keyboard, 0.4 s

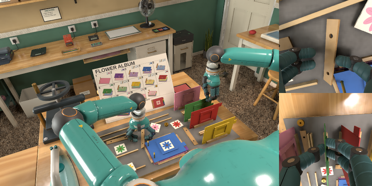R 280 629 780, -1 100 1, 34 1 -94, 0, tips 0 -7 144, 12 6 146, -12 6 146. L -65 740 639, -1 100 1, 100 1 -1, 32, tips 0 25 129, 12 -24 131, -12 -24 131. Base. Camera 1638, -6 59 81, 100 10 0

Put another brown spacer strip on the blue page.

L> a15
